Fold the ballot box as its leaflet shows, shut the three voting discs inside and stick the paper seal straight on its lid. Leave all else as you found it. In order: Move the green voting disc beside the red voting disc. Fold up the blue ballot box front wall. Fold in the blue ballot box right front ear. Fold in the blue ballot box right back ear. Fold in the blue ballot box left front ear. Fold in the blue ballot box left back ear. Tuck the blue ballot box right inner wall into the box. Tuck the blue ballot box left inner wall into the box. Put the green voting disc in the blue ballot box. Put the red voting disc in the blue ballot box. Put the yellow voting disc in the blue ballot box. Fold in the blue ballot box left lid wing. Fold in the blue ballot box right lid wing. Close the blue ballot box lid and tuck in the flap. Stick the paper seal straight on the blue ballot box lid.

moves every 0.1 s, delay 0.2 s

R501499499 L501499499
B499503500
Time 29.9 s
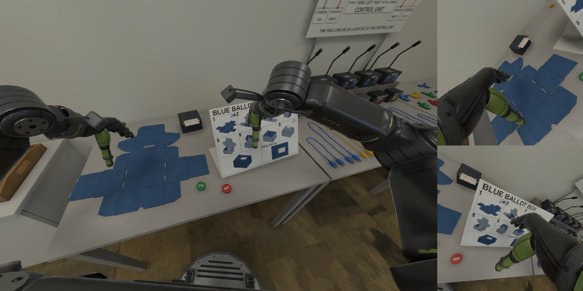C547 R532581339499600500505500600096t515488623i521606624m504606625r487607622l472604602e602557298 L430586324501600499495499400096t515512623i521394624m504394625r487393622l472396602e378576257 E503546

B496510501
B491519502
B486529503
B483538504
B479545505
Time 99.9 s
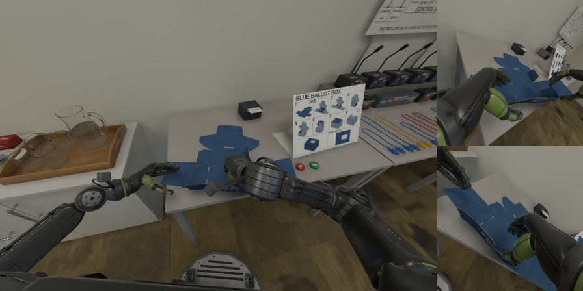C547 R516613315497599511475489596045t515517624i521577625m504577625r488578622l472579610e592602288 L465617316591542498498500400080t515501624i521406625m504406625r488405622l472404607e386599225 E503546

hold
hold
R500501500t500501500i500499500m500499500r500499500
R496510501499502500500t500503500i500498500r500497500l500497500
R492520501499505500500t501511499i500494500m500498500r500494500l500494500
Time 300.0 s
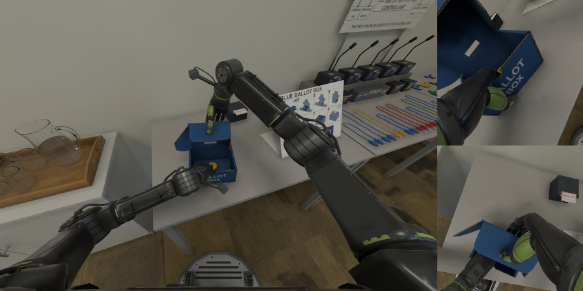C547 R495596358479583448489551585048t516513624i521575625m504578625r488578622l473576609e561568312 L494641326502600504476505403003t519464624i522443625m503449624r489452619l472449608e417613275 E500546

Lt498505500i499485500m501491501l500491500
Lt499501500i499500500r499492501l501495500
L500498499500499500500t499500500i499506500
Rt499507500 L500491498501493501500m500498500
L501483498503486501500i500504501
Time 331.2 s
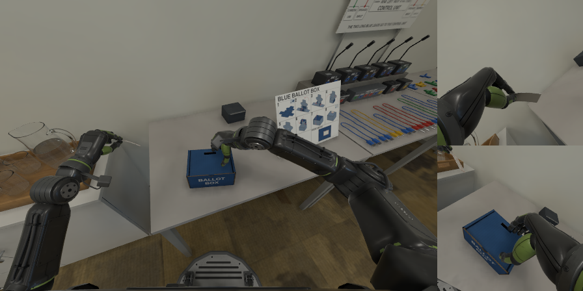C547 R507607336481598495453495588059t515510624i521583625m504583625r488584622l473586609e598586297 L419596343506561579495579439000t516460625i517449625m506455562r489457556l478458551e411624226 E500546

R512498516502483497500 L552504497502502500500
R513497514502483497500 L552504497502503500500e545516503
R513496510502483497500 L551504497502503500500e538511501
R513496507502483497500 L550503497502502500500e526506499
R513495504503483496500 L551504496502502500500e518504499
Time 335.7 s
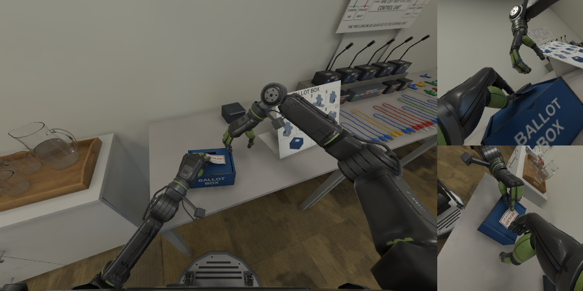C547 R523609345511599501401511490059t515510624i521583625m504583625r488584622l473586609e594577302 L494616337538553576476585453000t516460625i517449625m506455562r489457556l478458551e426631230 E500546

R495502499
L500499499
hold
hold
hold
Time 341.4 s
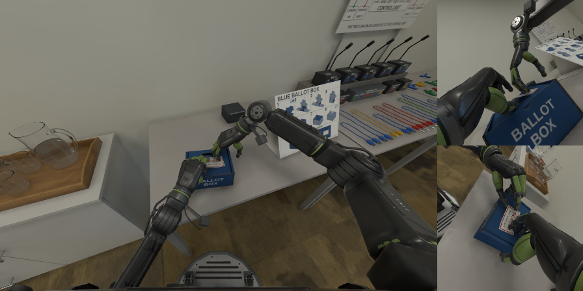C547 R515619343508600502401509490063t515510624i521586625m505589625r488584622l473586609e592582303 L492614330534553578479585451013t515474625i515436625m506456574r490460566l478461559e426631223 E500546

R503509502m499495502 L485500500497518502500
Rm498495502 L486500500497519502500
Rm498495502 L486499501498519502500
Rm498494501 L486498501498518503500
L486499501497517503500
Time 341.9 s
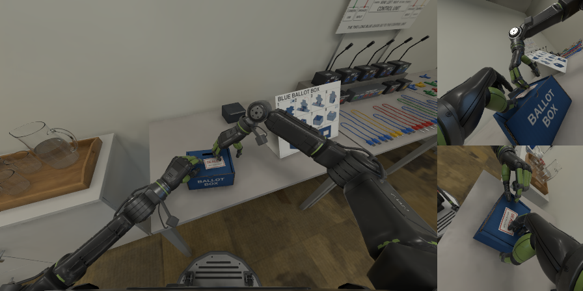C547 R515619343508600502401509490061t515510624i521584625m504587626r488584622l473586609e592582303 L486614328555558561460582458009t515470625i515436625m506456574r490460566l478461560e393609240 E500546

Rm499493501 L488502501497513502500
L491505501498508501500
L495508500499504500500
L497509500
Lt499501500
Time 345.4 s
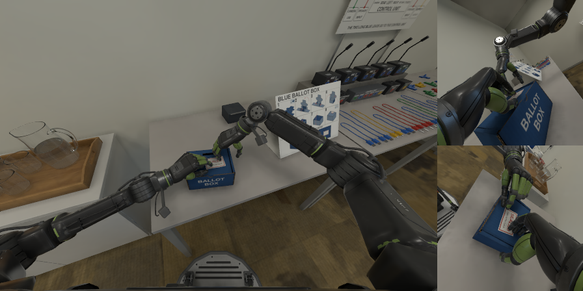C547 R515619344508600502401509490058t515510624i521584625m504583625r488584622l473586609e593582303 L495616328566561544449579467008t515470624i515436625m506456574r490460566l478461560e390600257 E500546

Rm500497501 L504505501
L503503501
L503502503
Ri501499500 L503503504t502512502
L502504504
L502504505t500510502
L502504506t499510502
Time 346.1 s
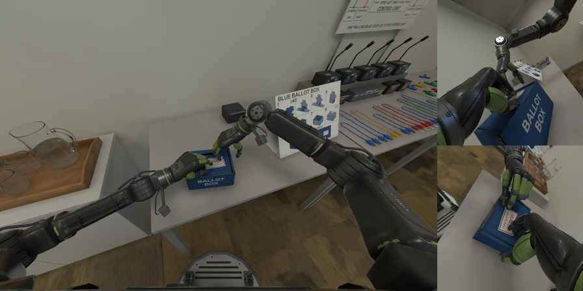C547 R515619344508600502401509490059t515510624i521584625m504584625r488584622l473586609e593582303 L495615329566561544449579466010t518472625i515436625m506456574r490460566l478461560e390600257 E500546

L502504506t497509501
L502505506t495509501
Ri500499501 L502504506t494509501
L501504505t493509501
L501504504t492508501
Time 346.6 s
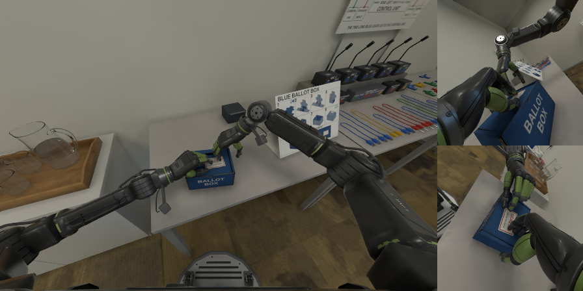C547 R515619344508600502401509491059t515510624i521583625m504584625r488584622l473586609e592582303 L495616330566561543449579466010t520471625i515436625m506456574r490460566l478461560e390599259 E500546

Ri499499500m500496501
Lt491507500
Lt490507500
R505510499502502497500 Lt491507500
R505510497505504497500 Lt491507501
R505510497507505497500
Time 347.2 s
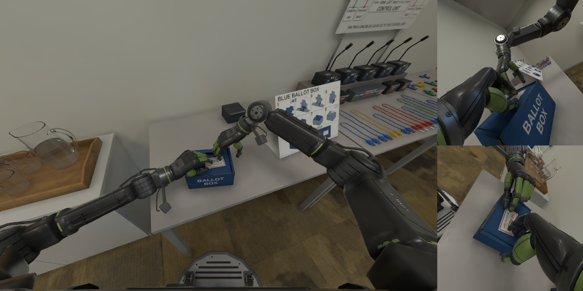C547 R515619344508600503401509491058t515510624i521583626m504582625r488584622l473586609e593582302 L495616331566561543449579466009t517471624i515436625m506456574r490460566l478461560e390599259 E500546

R504510497507505497500
R504510498507505497500i501499500m501500500 Lt491507500
R504509498507504497500m500503499
R504509499504503497500
R503509499501501497500
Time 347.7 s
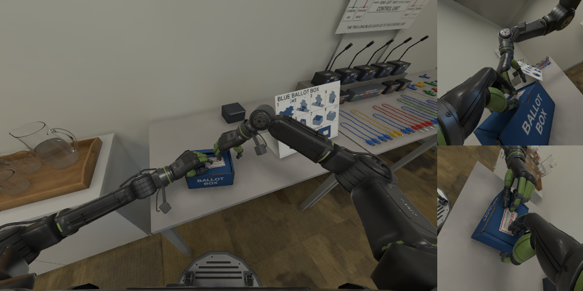C547 R516619343508598516400508501057t515510624i520584625m504580626r488584622l473586609e598583299 L495616331566561543449579466009t513470625i515436625m506456574r490460566l478461560e390599259 E500546

Lt494507500
R503509500i502497501
Lt495507501
L500502502
L500501501t495506501
L501500500t496506501
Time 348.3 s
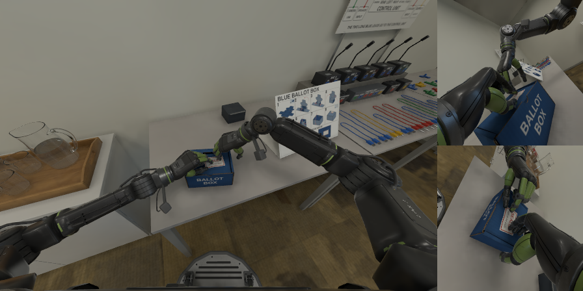C547 R516619342508598519400508502059t515510624i521584625m504583625r488584622l473586609e599583299 L495616331566561543449579466009t513470624i515436625m506456574r490460566l478461560e390599259 E500546

L501500499
L500499499
L500498499t499505501
Ri502497500 L500498499
Lt501504500
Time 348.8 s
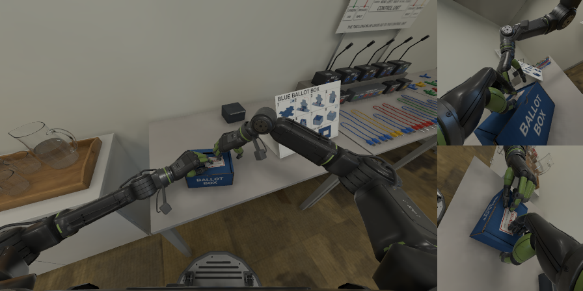C547 R516618342508598518400508502059t515510624i521584625m504583625r488584622l473586609e599583298 L496615330566561543449579466010t512471625i515436625m506456574r490460566l478461560e390600258 E500546

hold
Lt502503500
hold
R504511499i501497501 Lt502501501
Lt502500501
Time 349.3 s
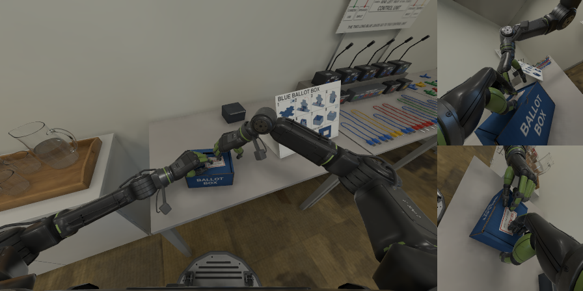C547 R516619342508598518400508502058t515510624i521584625m504583625r488584622l473586609e599583298 L495615330566562544449579466012t513473624i515436625m506456574r490460566l478461560e390599258 E500546

R504512499 Lt502499500
Lt502499500
Ri501497501 Lt501498500
Lt500498500
hold
R505513499i501498500
hold
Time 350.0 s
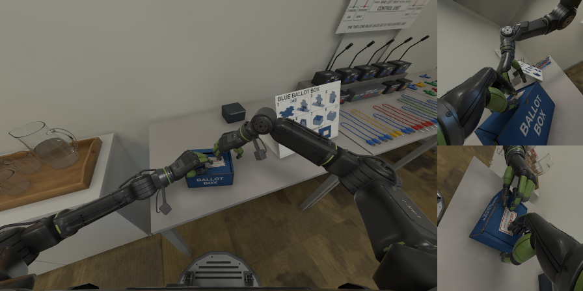C547 R515619342507598519400507502058t515510624i521583625m504583625r488584622l473586609e599583298 L496615330566562544449579466009t515470625i515436625m506456574r490460566l478461560e390599258 E500546

L500500502
Ri501498501 L500499503
L499499504
L499500504
L499500504
L499499504
L499499504t498498499
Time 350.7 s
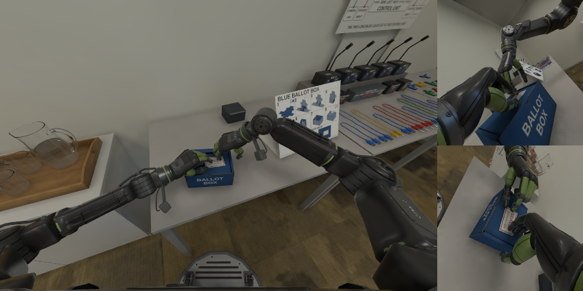C547 R515619342507598519400507502058t515510624i521583625m504583625r488584622l473586609e599584298 L495615331566562544449579466010t517471625i515436625m506456574r490460566l478461560e390599259 E500546

L499500505t496498499
hold
Ri502498501 Lt494497499
Lt493496498
Lt492496498
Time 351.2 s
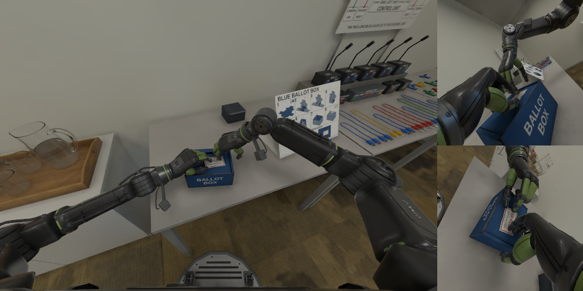C547 R516619343507598519400507502058t515510624i520583625m504583625r488584622l473586609e599584298 L495615332566562543449579466010t519472625i515436625m506456574r490460566l478461560e390598260 E500546

R504512500 L500499503t491496498
R503508499 L500499501t491495498
R503502498i502498500 L501499499t493496499
R502497500 Lt493496499
R500493503i502498500
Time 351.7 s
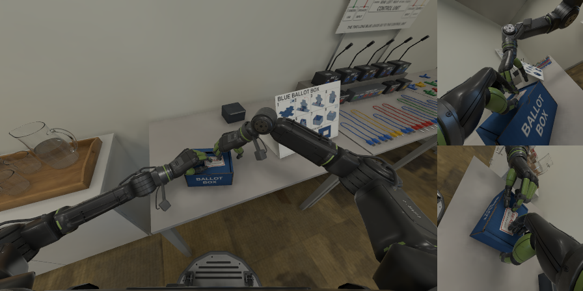C547 R516618342508598518400507503059t515510624i520584626m504583625r488584622l473586609e599583298 L495615332566562543449579466009t516471624i515436625m506456574r490460566l478461560e390598260 E500546

R494491510495498499500 Lt499499500
R489492516491497500500i499501500 Lt501500500
R484496520487496500500 Lt503501501
R482498522485496500500 Lt503501501
R482499522486496500500 Lt504501501
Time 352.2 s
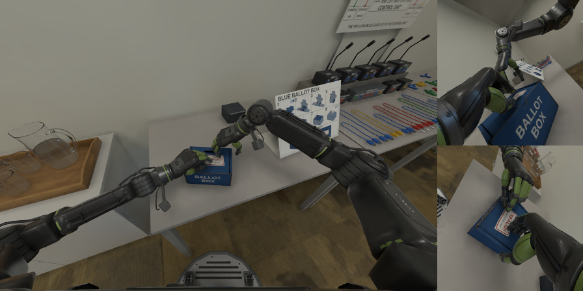C547 R514616346510599511401510499058t515510624i523582626m504583625r488584622l473586609e593581302 L495615331566562544449579466006t510467623i515436625m506456574r490460566l478461560e390598259 E500546

R482500519489496501500 Lt504501501
R482503512494498501500
R484507506 Lt503501500
R489508503 Lt502501500
R494507501
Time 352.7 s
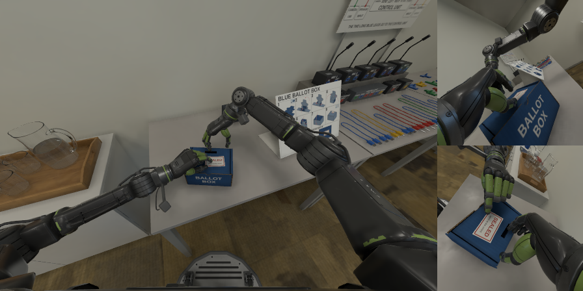C547 R504616355510599489401508490058t515510624i521583626m504583625r488584622l473586609e571576309 L495615331566562544449579466007t514469625i515436625m506456574r490460566l478461560e390598258 E500546

R498508500 Lt501502500
R501509500500500499500m499505501
R502509500i499502500 Lt500501500
Rm499507502 Lt499500500
R502509500m499508502 Lt499499500
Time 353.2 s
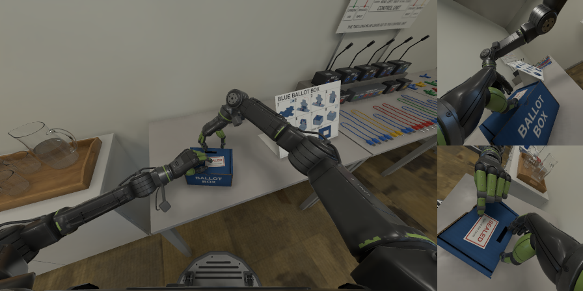C547 R499619356509599489401508490055t515510624i522582626m504578624r488584622l473586609e566576311 L495615331566562544449579466009t516470624i515436625m506456574r490460566l478461560e390599259 E500546

Ri499503499m499509502
Ri499503500m499510503
Ri499504500
Rm500511503
R502509499m500512503 L500500501
Rm500513503
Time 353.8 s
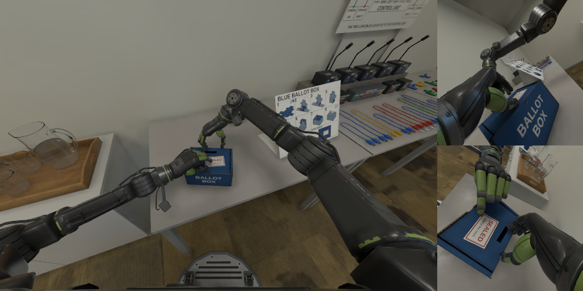C547 R499619357508599489401507490056t515510624i521583625m504579624r488584622l473586609e566576311 L495615331566562544449579466008t515470624i515436625m506456574r490460566l478461560e390599259 E500546

hold
Rm499514503
Rm498515503
Rm498515504
R501510499m498516504
Rm498517504
R501511499m498518504
Rm498519504
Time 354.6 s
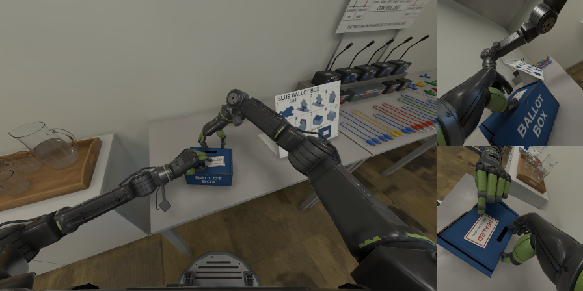C547 R499619357508599490401507490058t515510624i520585625m504580624r488584622l473586609e566577311 L495615332566562544449579466008t515470624i515436625m506456574r490460566l478461560e390599260 E500546

Ri501500500m498520504
Ri501498500
Rm498521503
hold
L501499500500495500500
Rm497522503 L503499499500488500500
L503499497500483500500
Rm497523503 L502498497500481500500
L502498498501481500500
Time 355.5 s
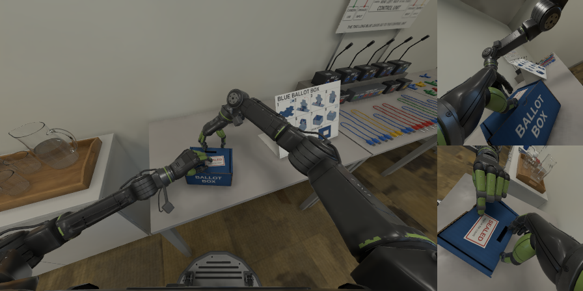C547 R499618357508599490401507490057t515510624i521584625m504580624r488584622l473586609e566577311 L495615332560562551453579460008t515470624i515436625m506456574r490460566l478461560e395609252 E500546

L502499499501480500500
Rm498524502 L502500499500480500500
L502500500500481500500
L502500500500481500500
Rm498524502 L502501500500481500500e560519469
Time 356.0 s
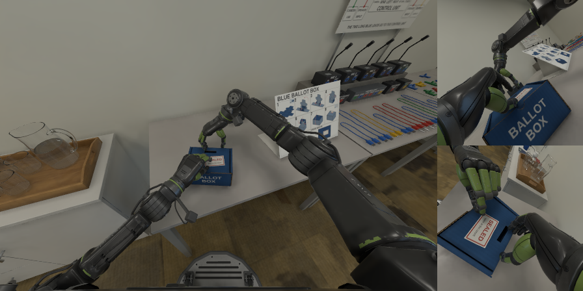C547 R499618357508599490401507490057t515510624i521584625m504581625r488584622l473586609e566577311 L495614331541562567468579447008t515470624i515436625m506456574r490460566l478461560e413625238 E500546

Rm499524502 L502501500500481500500e558513472
L502501501500481500500e551507479
L502501501501485500500e536503487
Rm498522501 L500500501501492500500
hold
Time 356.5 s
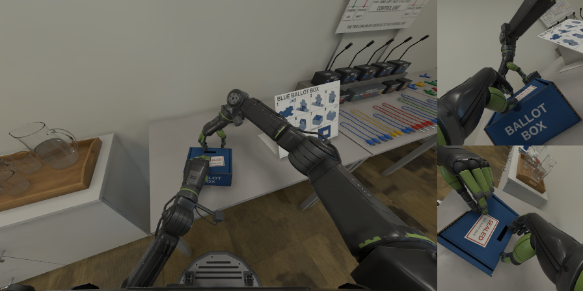C547 R499618357507599490401506490060t515510624i521584625m504586625r488584622l473586609e566577311 L495615332513562578490579439008t515470624i515436625m506456574r490460566l478461560e445634223 E500546

Rm498519502
Rm498518502
Rm498517502
hold
Rm498516502 L498501502
Rm498515502
Rm497515503
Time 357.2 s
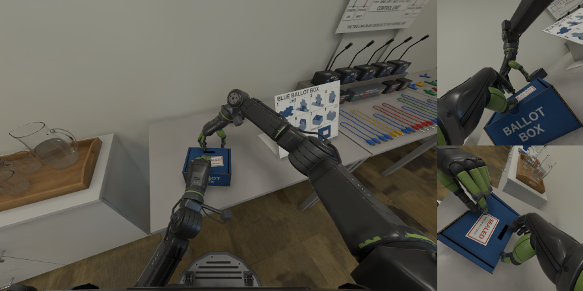C547 R499618357507599490401506490060t515510624i521584625m504586625r488584622l473586609e566577311 L495615332509561578492579439008t515470624i515436625m506456574r490460566l478461560e447634222 E500546

Rm497514503
hold
Rm498514503
Rm498514503 L496500502e493500504
Rm498514503 L494500503e487500507
L492500503e485499508
Rm498513503 L493500503e486499507
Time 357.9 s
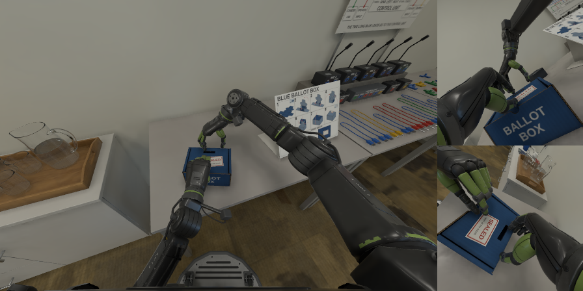C547 R499618357507599490401506490059t515510624i521584625m504585625r488584622l473586609e566577311 L494615332509561578492579439008t515470624i515436625m506456574r490460566l478461560e444634224 E500546

R501512499 L495501503e489499506
L497503502e492500505
Le495500503
hold
Rm499513502
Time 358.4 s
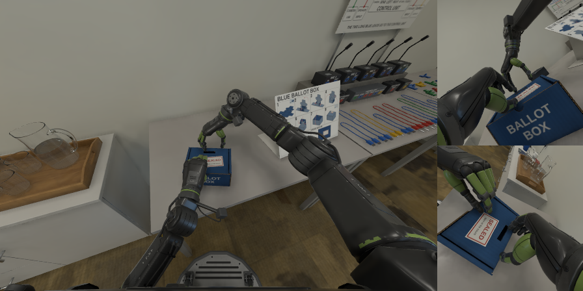C547 R499618357507599490401506490059t515510624i521584625m504584626r488584622l473586609e566577311 L491616333510561578493579439008t515470624i515436625m506456574r490460566l478461560e439634226 E500546

hold
L500500501
L500501501
L500502501
Rm498512502 L499502502
L498502503
L498502504t500502500
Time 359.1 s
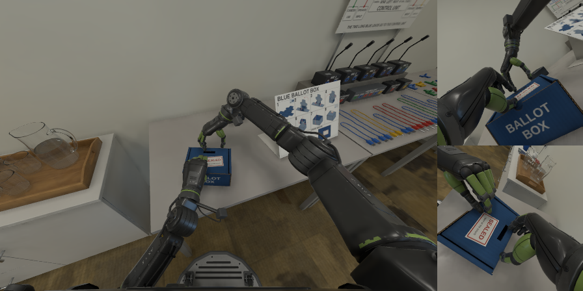C547 R499618357507599490401506490059t515510624i521584625m504585625r488584622l473586609e566577311 L492616333510561578493579439007t515468624i515436625m506456574r490460566l478461560e439634226 E500546

L499503504t500503501
Rm499511502 L498503505
L498503506t500504501
L498503507t499504501
L498504508
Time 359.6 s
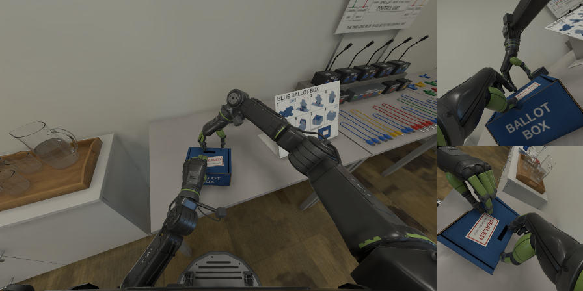C547 R499618357507599490401506490059t515510624i521584625m503585625r488584622l473586609e566577311 L491616334510561578493579439007t516468624i515436625m506456574r490460566l478461560e439634227 E500546

Rm500510503 L498504508t498504501
L498504507
Rm500510503 L498503505t498506501
Rm500510503 L498503504t498507501
Lt498508501
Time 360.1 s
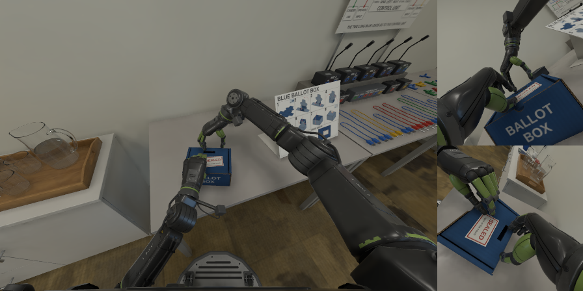C547 R499618357507599490401506490059t515510624i521584625m504584625r488584622l473586609e566577311 L491616336510561579493579439005t516467624i515436625m506456574r490460566l478461560e438634229 E500546

Rm500509503 L499503503
Lt498509502
hold
L499502502t497513502i499498500
R502508499 L499498501498499500500t497514502e498500505
R502504500 L499494499496498500500t497518501i500495500e497500510
R501501501m499508502 L499491496495497501500t498517501i500496500e498499512
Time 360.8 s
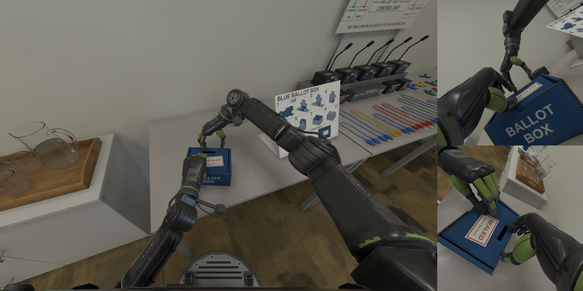C547 R499618357507599490401506490059t515510624i521584625m504584625r488584622l473586609e566577311 L491616336510561578493579439007t515468624i515436625m506456574r490460566l478461560e438634229 E500546

R500498502500500498500 L500491493495497501500t499515500i500495500e499499511
R500497506502503500500 L500492492496498501500i500496500e499500509
R501497509505506501500m499502500 L500493491496498500500t501508499i500494500e499500507
R501500510507508503500m500495499 L500494489496497500500t502499500i500496500e500500506
R501505509507509504500m501493498 L500496488496497501500t502497500i500495500e500499504
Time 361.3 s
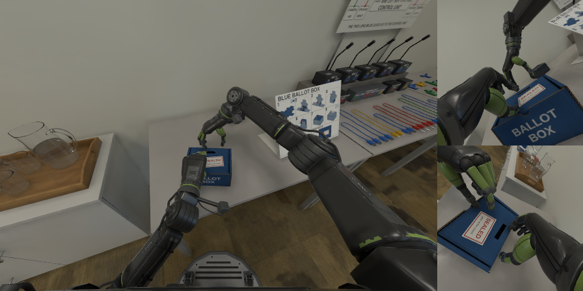C547 R500617359508599491400507493063t515510624i521584625m503592628r488584622l473586609e566575310 L491612332506568573495574432030t513487625i515429625m506456575r490460566l478461560e438634233 E500546

R501510506505506503500m501493498 L501499488496498501500t501495500e500500502
R500512502 L500502489496498500500t501500500i500495500e500500501
R499513499 L500505489496498500500t500501500e502501497
R499511499 L500508490496497501500t500504500i500495500e503500494
R500507497 L501511492496497501500i500496500e499499498
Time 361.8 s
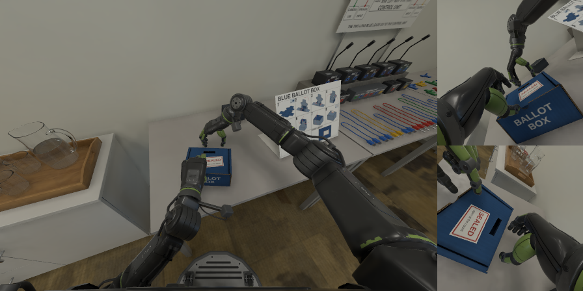C547 R499622363503600499400503503059t515510624i521584625m504584625r488584622l473586609e570580309 L491613326502574568498568426032t515486625i515421625m506456575r490460566l478461560e438634234 E500546

R500504496 L501513493496498500500t500505500i500495500e493499503
R500501497 L500515495i500496500e491499500
L500515496t500505500i500495500e493499495
L500514496t500504500i500496500e494498493
L500512496t500504500i500496500
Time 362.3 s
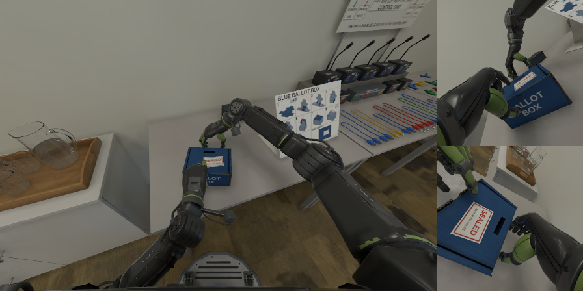C547 R499625362503600499400503503059t515510624i521584625m504584625r488584622l473586609e570581308 L491620323500577564500564423041t515492625i515415625m506456575r490460566l478461560e435633233 E500546

L500509497
L500507498
L500504499
L500502499
hold
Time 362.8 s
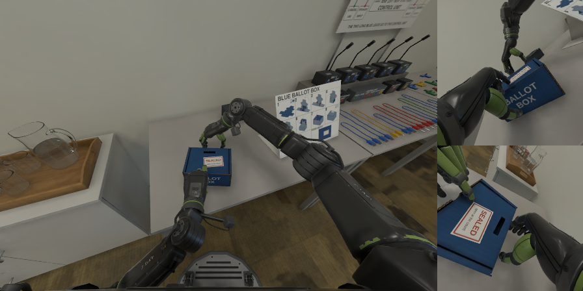C547 R499625362503600499400503503059t515510624i521583625m504584625r488584622l473586609e570581308 L491625322500577564500564423047t515495625i515411626m506456575r490460566l478461560e433633230 E500546

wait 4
L501498498
hold
hold
hold
L503499499
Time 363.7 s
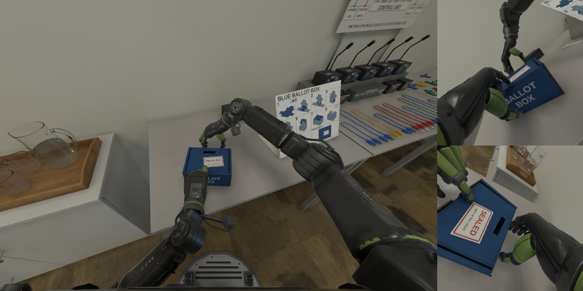C547 R499625362503600499400503503059t515510624i521583625m504584625r488584622l473586609e570581308 L491625322500577564500564423047t515495625i515411626m506456575r490460566l478461560e433633230 E500546

L505499500
L504501500
L501503499
hold
hold
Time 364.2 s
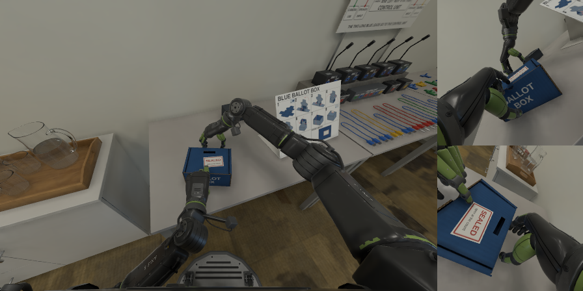C547 R499625362503600499400503503059t515510624i521583625m504584625r488584622l473586609e570581308 L492626322500577564500564423047t515495625i515410625m506456575r490460566l478461560e434633230 E500546

Li500501500
hold
L500500499
L500502499
L500504499i500502500
L500504500
L500505500
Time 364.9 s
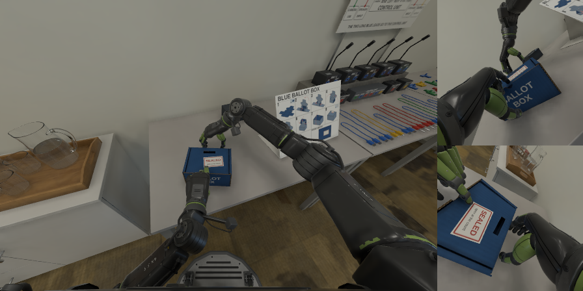C547 R499625362503600499400503503059t515510624i521583625m504584625r488584622l473586609e570581308 L492627322500577564500564423048t515496625i515408625m506456575r490460566l478461560e434633229 E500546

L500505500i500505501
L500505500
L499506501i500507501
Ri499500500 L499506502
L499507503i501508501
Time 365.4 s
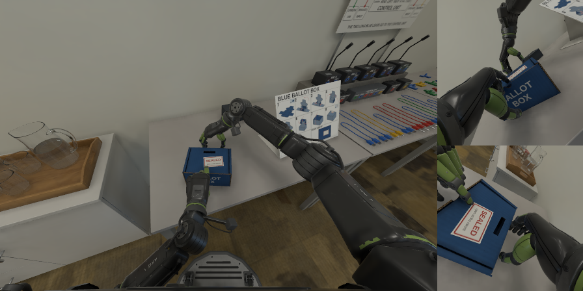C547 R499625362503600499400503503059t515510624i521583625m504584625r488584622l473586609e570581309 L493627322500576565500565424049t515496625i514407625m506456575r490460566l478461560e434633229 E500546

L499507504i501509501
L499507504i501510501
L499507504i501511501
Ri501499501 L499508504
L499508505i501511501
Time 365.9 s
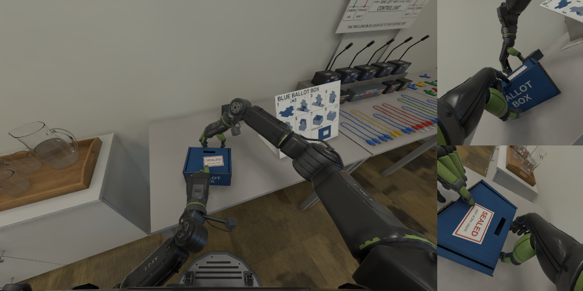C547 R499625362503600499400503503059t515510624i520584625m504584625r488584622l473586609e570581309 L493627323501575566500566425049t515496625i514408625m506456575r490460566l478461560e434633230 E500546

Ri502499500 L498508505i502511501
L498508505i502511501
Ri502498500 L498508506496499501500i502511501
hold
Ri503498500 L499509505
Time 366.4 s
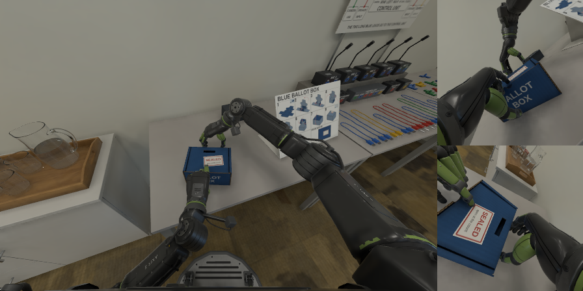C547 R499625363503600499400503504059t515510624i520584625m504584625r488584622l473586609e570581309 L492627324501575567500567425047t515496625i515410625m506456575r490460566l478461560e434633231 E500546

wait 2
L499510505i501509502
hold
L498511506i501508502
L498511507i501507501
Ri503499500 L498511508i501506500
Ri504498500 L498511508
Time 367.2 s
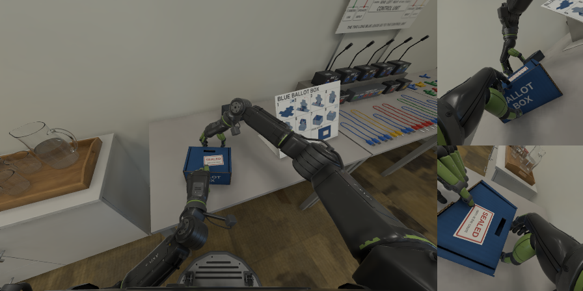C547 R499625363503600500400503505059t515510624i520584625m504584625r488584622l473586609e570581309 L492627325501574567500567426046t515496625i515413626m506456575r490460566l478461560e434633231 E500546

L498512508i501504500
L498512508i501503500
L498512508i501502501
L498512508i501500501
Ri505498500 L498512509i501499501
